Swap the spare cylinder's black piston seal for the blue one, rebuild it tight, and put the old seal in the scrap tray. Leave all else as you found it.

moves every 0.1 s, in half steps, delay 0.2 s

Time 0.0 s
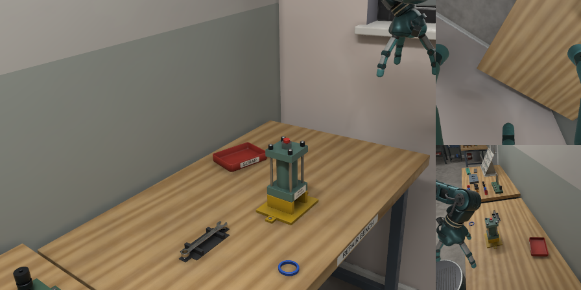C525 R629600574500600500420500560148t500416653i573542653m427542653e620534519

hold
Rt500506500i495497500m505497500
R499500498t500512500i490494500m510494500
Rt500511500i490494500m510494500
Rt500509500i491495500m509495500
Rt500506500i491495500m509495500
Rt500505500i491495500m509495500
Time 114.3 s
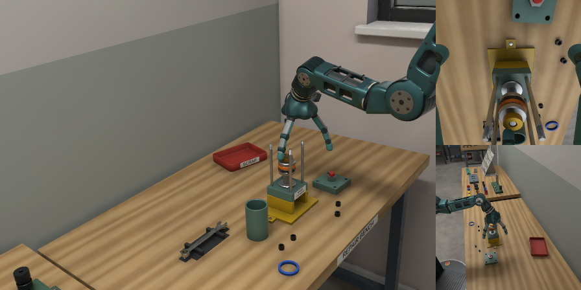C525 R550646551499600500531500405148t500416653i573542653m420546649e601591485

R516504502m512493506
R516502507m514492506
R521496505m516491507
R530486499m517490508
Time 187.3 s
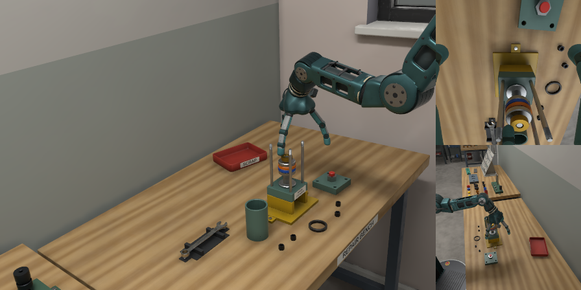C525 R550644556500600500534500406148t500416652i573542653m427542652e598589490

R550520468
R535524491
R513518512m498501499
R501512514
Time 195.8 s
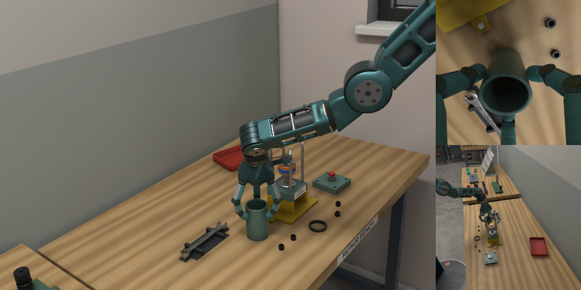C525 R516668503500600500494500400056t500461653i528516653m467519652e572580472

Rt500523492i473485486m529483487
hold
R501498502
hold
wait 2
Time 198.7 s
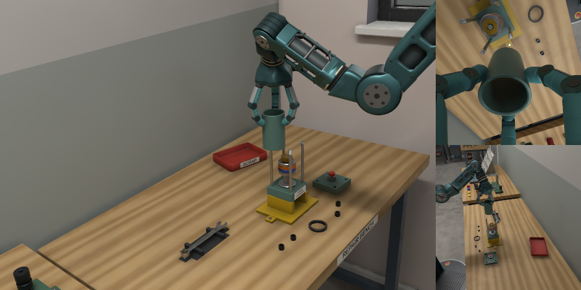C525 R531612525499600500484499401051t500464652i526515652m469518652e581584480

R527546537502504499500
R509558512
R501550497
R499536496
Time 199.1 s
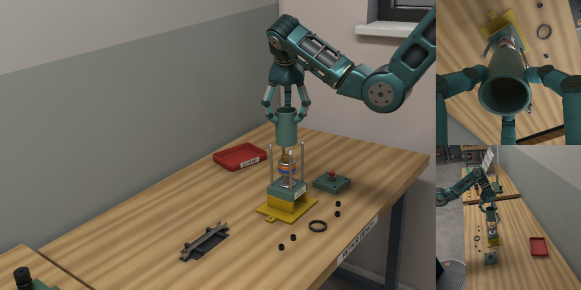C525 R540620536500600499482499402051t500463652i526515652m469518652e587587484

R499530498
R500528500i475485487m529484486
R502528499
R502528499
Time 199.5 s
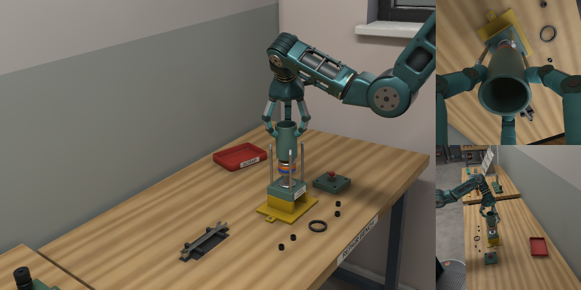C525 R540628535500600500482500402051t500464652i526515652m469518652e589588483

R502530499
R502534499
R500542500
R500546500
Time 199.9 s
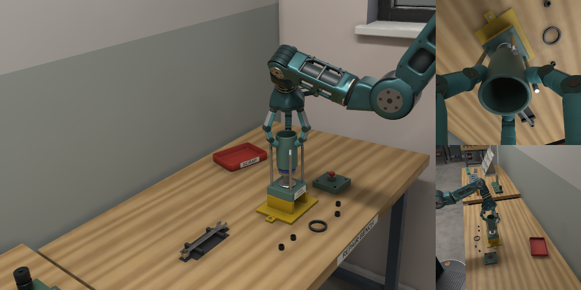C525 R540635535500600500482500402051t500464652i526515652m469518652e590589482

R502544499
R502538499
R502530499
R499524498
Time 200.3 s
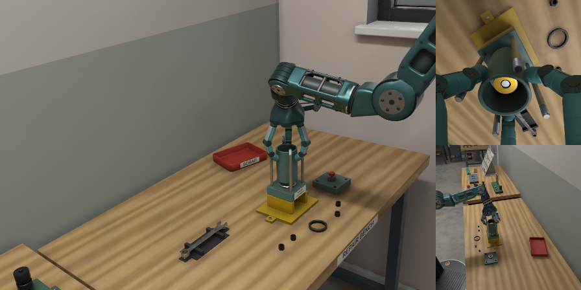C525 R540646536500600500482500402051t500464652i526515652m469518652e591589481

R499512498
hold
hold
R501506497t500511497i487492495m516492495
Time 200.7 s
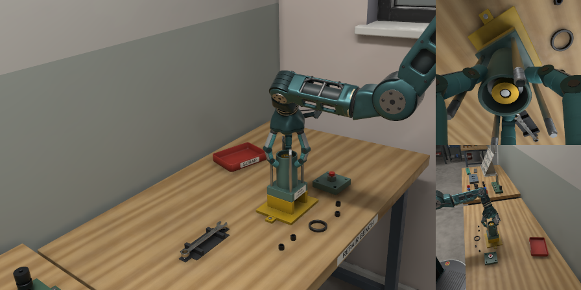C525 R540649536500600500482500402051t500464652i526515652m470518652e591589481

Rt500499500i499500500m501500500
R502504499i500500501m500500501
R500500500i499500500m501500500
R500482500
R500460500t500502500
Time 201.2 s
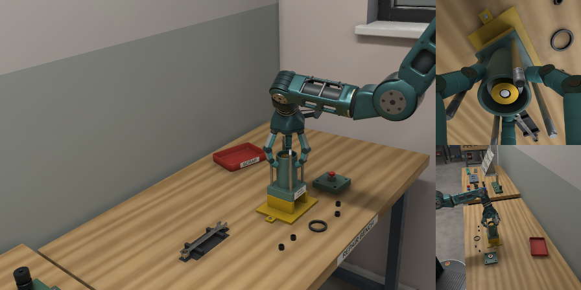C525 R540649535500600500482500402055t500461652i528516653m468519653e591589481

R502446499
R501442497
R502442499i500500499
R506444504500498500500t500502500i504502500
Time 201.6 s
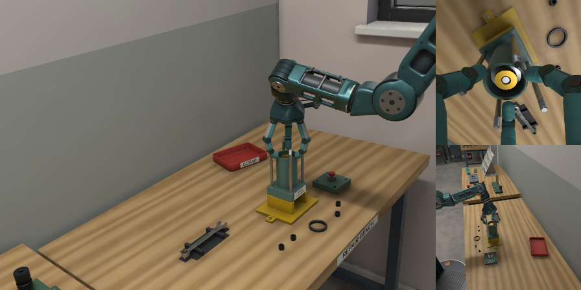C525 R540639535500600500482500402052t500463652i527515652m469518652e591589481

R528454521500492500500
R552468540499484498500t500501500
R573498553499480498500i502501500
R582526560500478500500
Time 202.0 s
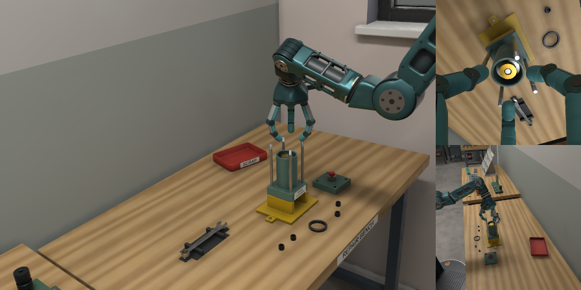C525 R546629540500600500488500401053t500465652i530517652m469518652e593590483

R582546560500478500500
R575558554500480500500m499500500
R568570548500480500500
R561578545500478500500
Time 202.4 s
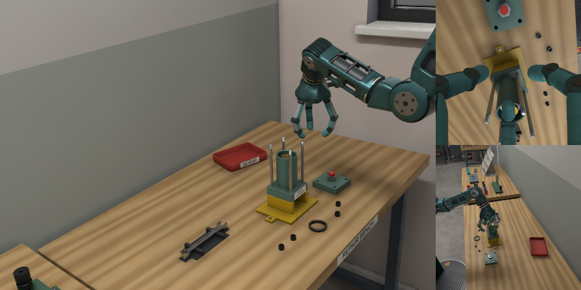C525 R563638552500600499504499400054t500464652i531518652m469518652e604593484

R552588540503478501500
R542592531503480501500
R526580518502484499500
R510558509502488499500
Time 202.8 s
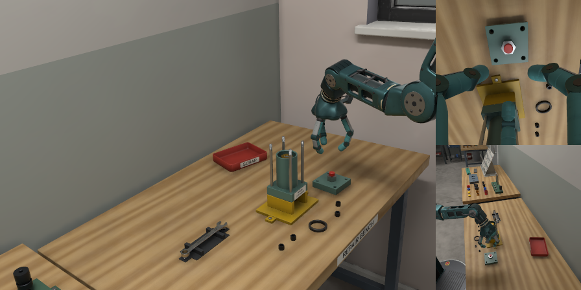C525 R574654560500600499518499402055t500464652i531518652m469518652e609593485

R501532502
hold
hold
hold
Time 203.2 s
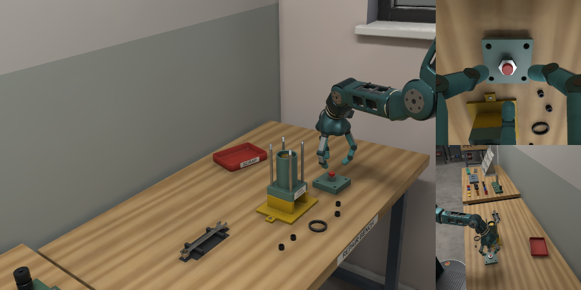C525 R576665561501600500525500403055t500464652i531518652m469518652e610593487

R501522502t500502500i498499500m502499500
R501544502t500505500i496498500m504498500
R501548502
R501542502t500505500i496498500m504498500
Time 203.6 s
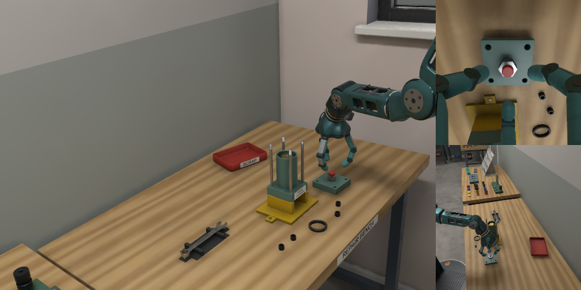C525 R576668561500600500525500403053t500465652i530517652m470518652e610593487

R501534502t500505500i496498500m504498500
R500526500t500505500i496498500m504498500
R500516500t500505500i496498500m504498500
R499508498t500505500i496498500m504498500
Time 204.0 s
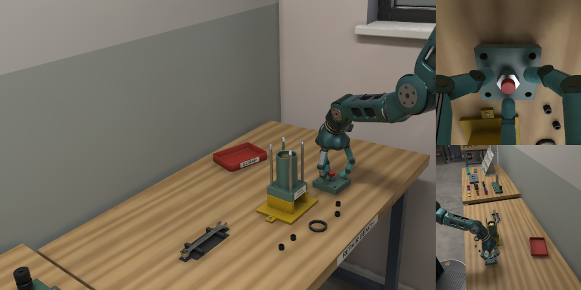C525 R577677562501600500525500403041t500472652i525515652m474515652e608591491

R500504500t500505500i496498500m504498500
Rt500505500i496498500m504498500
R500500500t500505500i496498500m504498500
Rt500505500i496498500m504498500
